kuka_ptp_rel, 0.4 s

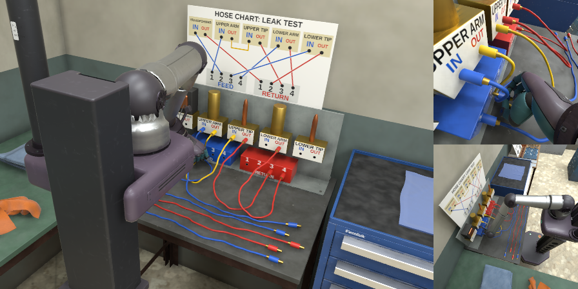R joints -11 91 28 63 90 -59 6, 633 147 26, 45 11 -88, -6 -99 -16, 2, tips 16 34 106, 18 58 107, 7 45 63, -10 43 56, -22 42 51. Torso joints 907. Base. Camera -553 -469 802, 80 36 -47, 44 -90 5

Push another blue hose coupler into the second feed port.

PTP_REL {A1 -0.07, A2 0.28, A3 0.28, A4 -1.26, A5 0.40, A6 -0.21, A7 -1.16}
GRIP(0.0)
